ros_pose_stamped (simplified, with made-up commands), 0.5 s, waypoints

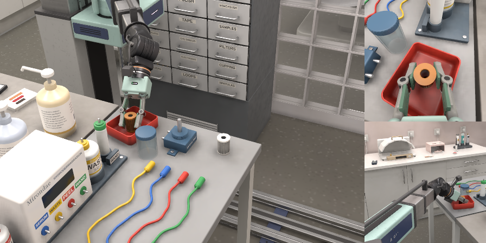R 511 -625 31, 21 -77 -60, -97 -25 -1, 32. Camera 1161 -1504 812, -39 71 -59, 89 46 -4
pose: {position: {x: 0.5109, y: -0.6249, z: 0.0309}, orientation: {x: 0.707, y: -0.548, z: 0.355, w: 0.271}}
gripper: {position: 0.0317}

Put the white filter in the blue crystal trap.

pose: {position: {x: 0.5104, y: -0.6240, z: 0.0327}, orientation: {x: 0.707, y: -0.549, z: 0.355, w: 0.270}}
gripper: {position: 0.0499}
